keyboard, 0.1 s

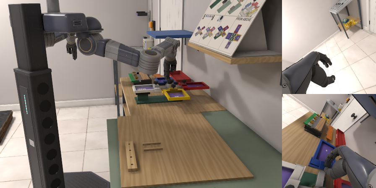R 146 407 1585, -1 100 -1, 7 1 100, 18, tips 14 30 124, 24 63 126, 6 64 125, -10 40 60, -21 40 55. L -508 363 2061, 0 100 -1, 23 -1 -97, 34, tips 15 -22 124, 24 -71 125, 6 -71 125, -10 -41 66, -21 -39 60. Base. Camera 517, -1 31 95, 100 2 0

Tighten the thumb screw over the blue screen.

R> e9 x15 index 0 -1 0 ring 0 0 -1 little 0 1 -1
